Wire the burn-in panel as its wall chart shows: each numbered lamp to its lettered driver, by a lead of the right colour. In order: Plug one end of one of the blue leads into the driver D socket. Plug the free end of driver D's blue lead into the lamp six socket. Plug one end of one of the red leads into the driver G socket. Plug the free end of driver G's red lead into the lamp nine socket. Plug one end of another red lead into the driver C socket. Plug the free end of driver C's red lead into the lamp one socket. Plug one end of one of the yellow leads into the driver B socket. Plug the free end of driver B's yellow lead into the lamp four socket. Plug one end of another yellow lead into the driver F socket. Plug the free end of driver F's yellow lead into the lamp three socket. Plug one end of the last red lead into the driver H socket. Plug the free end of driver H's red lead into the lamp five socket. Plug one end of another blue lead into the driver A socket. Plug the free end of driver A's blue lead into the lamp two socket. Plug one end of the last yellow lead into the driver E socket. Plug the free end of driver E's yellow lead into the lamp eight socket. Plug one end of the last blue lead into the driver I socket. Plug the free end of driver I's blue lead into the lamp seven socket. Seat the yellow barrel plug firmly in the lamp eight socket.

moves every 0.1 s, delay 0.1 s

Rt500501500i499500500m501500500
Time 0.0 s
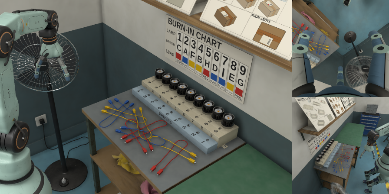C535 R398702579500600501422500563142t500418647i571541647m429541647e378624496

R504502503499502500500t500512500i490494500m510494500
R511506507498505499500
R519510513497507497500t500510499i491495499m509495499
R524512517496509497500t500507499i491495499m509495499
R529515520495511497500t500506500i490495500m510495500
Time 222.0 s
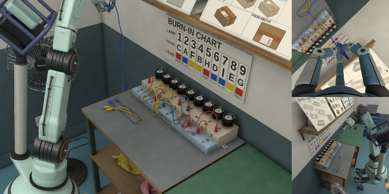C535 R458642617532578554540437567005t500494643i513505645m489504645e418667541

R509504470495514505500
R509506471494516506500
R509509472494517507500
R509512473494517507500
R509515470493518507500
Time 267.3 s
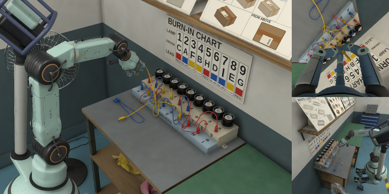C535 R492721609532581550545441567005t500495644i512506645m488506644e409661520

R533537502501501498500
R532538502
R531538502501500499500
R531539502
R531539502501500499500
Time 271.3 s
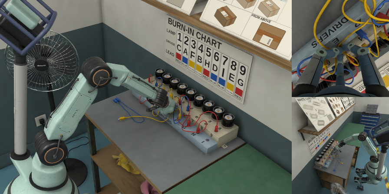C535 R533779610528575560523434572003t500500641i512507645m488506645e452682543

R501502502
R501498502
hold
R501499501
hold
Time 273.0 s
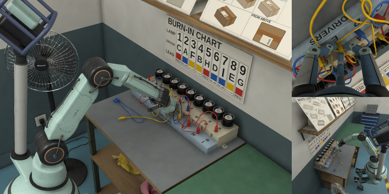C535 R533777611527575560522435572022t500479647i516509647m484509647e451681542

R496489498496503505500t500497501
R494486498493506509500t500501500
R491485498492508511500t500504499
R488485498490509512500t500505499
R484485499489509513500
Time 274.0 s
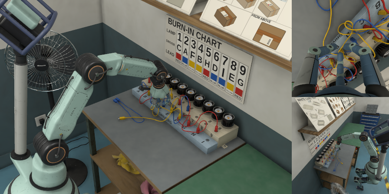C535 R515765609506596527563476573020t500482647i515509647m484509647e444678545

R473500504489509514500
R473502505489509513500
R473503505490509513500
R474505505490510513500
R474507505490510513500
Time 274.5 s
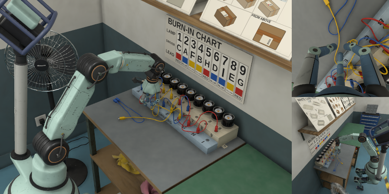C535 R500766610485598509578507562020t500482647i515509647m484509647e446682551

R474509505490509514500
R475510505490509514500
R477511505490509513500
R478513504490509513500
R481514503490510513500
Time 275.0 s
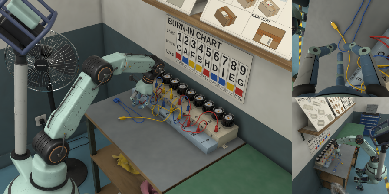C535 R486772612462592495582537544020t500482647i515509647m484509647e450689558

R484515503490510513500
R487514503490509513500
R490513502490509513500
R493513502491509512500
R495512501493507510500
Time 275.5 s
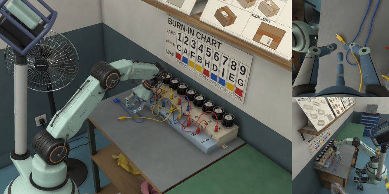C535 R479779613440579487576562520020t500482647i515509647m484509647e457701565

R497508500496505507500
R498503500498502503500
hold
R500500500
hold
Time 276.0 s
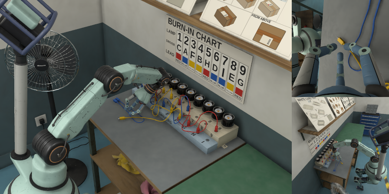C535 R478781613435574487573567514020t500482647i515509647m484509647e459705566

hold
R491508498
R482516496500499500500
R481519496
R486518497
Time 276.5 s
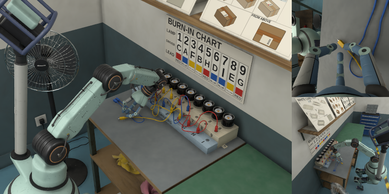C535 R472786612435574486573567515020t500482647i515509647m484509647e457702566

R492516499
R497512500
R499506500
Rm500503500
Rt500505500i496500501m505500501
hold
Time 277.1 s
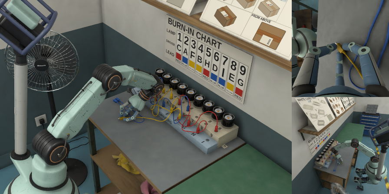C535 R470791612435575486573567515018t500482647i514506646m485506646e457703567

Rt500506500i498502501m502502501
Rt500506500i501503500m499504500
Rt500505500
Rt500502499i499502500m502502500
Rt500507496i489497496m511497496
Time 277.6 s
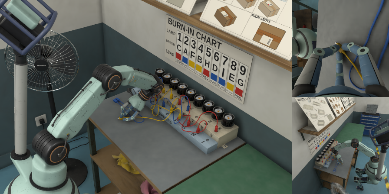C535 R470791612435574486573567515009t500490646i513505646m487505646e457703567

Rt500513492i481491490m520491489
Rt500518489i475488484m525488483
Ri476489484m525489484
hold
Rt500515491
Rm525491484
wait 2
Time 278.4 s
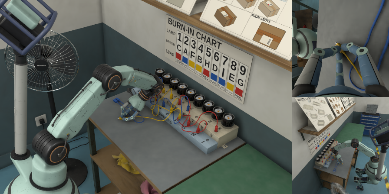C535 R470791612434574486573567515006t500493645i512503645m488503646e457703567

R503495499
R506487498501499499500t500514492i475491484
R511479496504497495500
R516473494507495491500t500510494i474491483m526491483
R523470491509493488500
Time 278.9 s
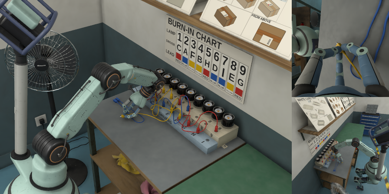C535 R475783610440579488576561522004t500495644i512504646m488503646e455697563

R531468489509492486500
R537470487509492486500
R540473486510492486500
R542478485510492486500
R543480485509492486500t500509495i474492483
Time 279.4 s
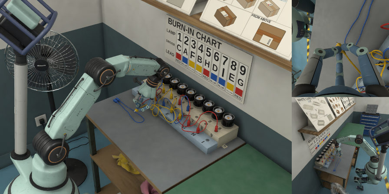C535 R495768603464593497584534543004t500495644i512504646m488503646e452688553

R544483485509492486500m527492482
R544486484509492487500
R545487483510492486500
R547489483510492486500i474493483m527493483
R546491483510492486500
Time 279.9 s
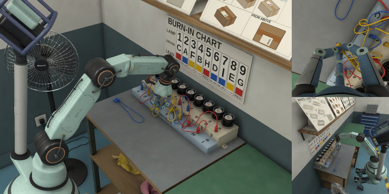C535 R521760595488599511581503559004t500495644i512504646m488504646e454685546

R547494484510493486500
R548495483510493485500t500508496i473493483
R548497483510492485500
R546499483510492486500
R546502483510493486500t500507496m527493482
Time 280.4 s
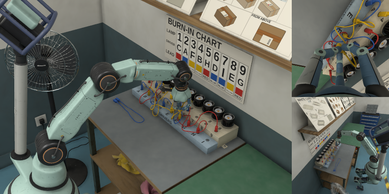C535 R547757586510595529568472568004t500496644i512505646m488504646e460687539

R547506483510493486500
R544509485510492486500i473493482
R538512487510492485500m528493482
R530514489510493486500t500506497
R521514492509494489500
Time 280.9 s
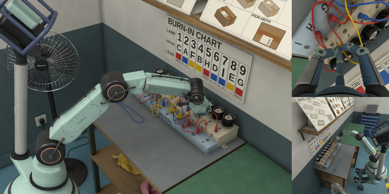C535 R570762579527583548547445569004t500496644i512505646m488504646e469694533

R514513494507496491500i472493482
R507508497t500513491i476488484m524488483
R502503500501500498500
R500500501t500513492m524489484
hold
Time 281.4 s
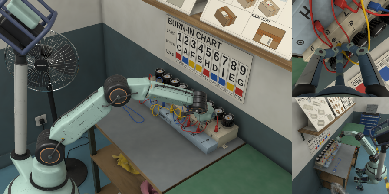C535 R574765578532578554539437567003t500496643i512504646m488504646e470695531

hold
R500500500
R499502500501500498500
R498505499501500496500
R498507499500500496500
R498507499
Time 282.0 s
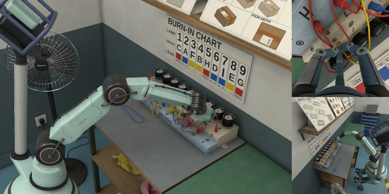C535 R573767577535576555537435566003t500497643i512504646m488504646e469694531

R499506500
R500505500
R500504500
R500504500
hold
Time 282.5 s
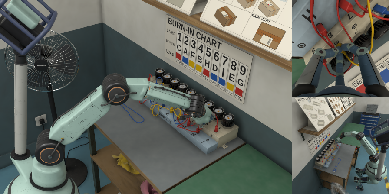C535 R573769577536576555536435567003t500497643i512504646m488504646e469694531

hold
hold
R501506501
R501508501500499500500
R502510501500493500500
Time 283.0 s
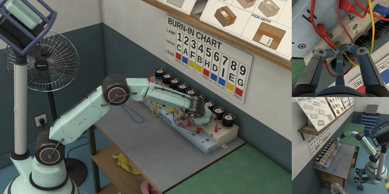C535 R573770577536575555535434567003t500498643i512505646m488505646e469694531

R503512501500487500500
R504513500500484501500
R504514501500485501500
R503510501500490500500
hold
